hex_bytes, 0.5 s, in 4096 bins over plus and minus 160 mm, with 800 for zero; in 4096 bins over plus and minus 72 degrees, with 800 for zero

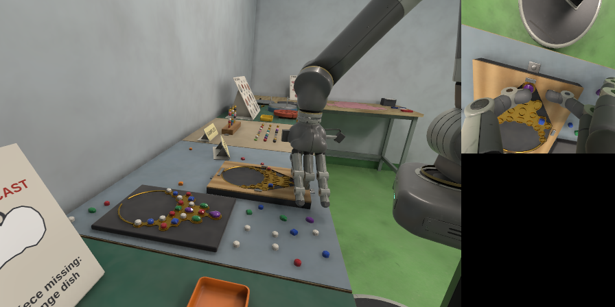R 208 303 646, 0 100 1, -1 1 -100, 24, tips 0 -24 157, 30 122 160, 0 23 160, -30 124 157. Base. Camera 1134, 2 33 94, 100 -5 0

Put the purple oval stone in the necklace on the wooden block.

7CDA5B6EC7D37FA93BCE980080D7E38007F480280080080080080B7EC800800800
